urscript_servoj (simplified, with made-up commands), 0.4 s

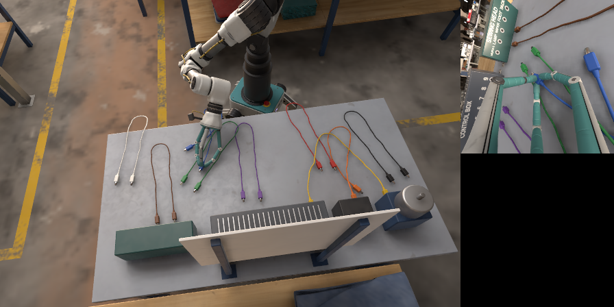R joints -36 13 86 135 -153 79 35, 112 -739 23, 12 -79 -60, -9 59 -80, 8, tips 0 -7 197, 11 4 199, -11 5 199. Torso joints 220. Base. Camera 506 -1121 1039, -27 40 -87, 88 47 -6
servoj([-0.6305, 0.2227, 1.4924, 2.3510, -2.6627, 1.3874, 0.6030])
rq_move(244)
set_thumb([0.000, -0.007, 0.197])
set_index([0.011, 0.004, 0.199])
set_middle([-0.011, 0.005, 0.199])
set_torso([0.220])
set_base([0.000, 0.000, 0.0000])

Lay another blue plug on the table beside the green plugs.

servoj([-0.6154, 0.2190, 1.4676, 2.3547, -2.7134, 1.3919, 0.6210])
rq_move(238)
set_thumb([0.000, 0.004, 0.193])
set_index([-0.016, -0.006, 0.187])
set_middle([0.015, -0.006, 0.187])
set_base([0.000, 0.000, -0.0001])
